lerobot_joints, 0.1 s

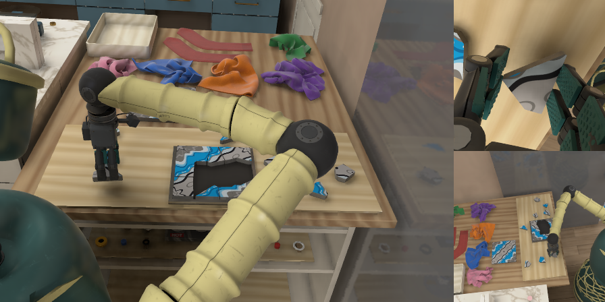R joints 107 3 95 112 108 88 -29, 440 251 894, 0 1 -100, -67 -74 -1, 52. Torso joints 421. Base. Camera -63 -492 1615, 64 47 -60, 63 -77 6
{"j1.pos": 107.2, "j2.pos": 3.4, "j3.pos": 94.7, "j4.pos": 112.3, "j5.pos": 107.8, "j6.pos": 87.9, "j7.pos": -28.6, "grip.pos": 47, "t1.pos": 420.8, "forward.pos": 0.0, "left.pos": 0.0, "turn_left.pos": 0.0}

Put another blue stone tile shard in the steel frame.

{"j1.pos": 108.4, "j2.pos": 8.2, "j3.pos": 92.7, "j4.pos": 113.5, "j5.pos": 108.9, "j6.pos": 87.3, "j7.pos": -14.2, "grip.pos": 39, "t1.pos": 420.9, "forward.pos": 0.0, "left.pos": 0.0, "turn_left.pos": 0.0}
